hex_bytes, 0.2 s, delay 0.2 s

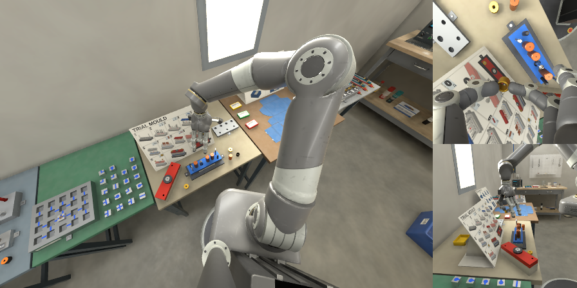R -69 662 459, 0 100 1, -20 1 -98, 14, tips 0 -22 157, 30 94 176, 0 16 160, -30 94 176. Base. Camera 859, 0 85 52, 100 0 0

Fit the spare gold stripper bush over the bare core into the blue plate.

7A49DC93C8198055A5FFC800800800800800800800800800800800800800800800
